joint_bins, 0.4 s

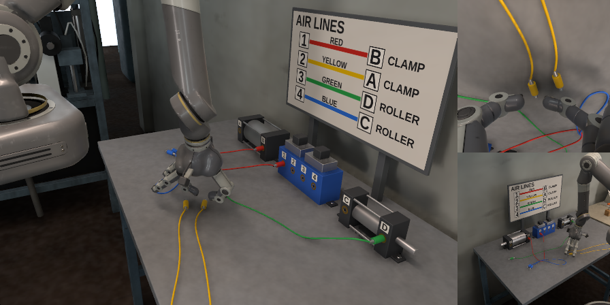R joints -12 49 -15 134 -53 -29 -51, 454 30 38, 18 19 -96, -52 85 7, 27, tips 0 -26 158, 30 125 157, 0 24 160, -30 125 157. Torso joints 930. Base. Camera 0 -684 560, 54 72 -43, 80 -60 0

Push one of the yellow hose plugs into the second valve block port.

122 131 129 131 163 128 133 46 128 128 128 128 128 128 128 128 128 128 128 128 128 128 128 128
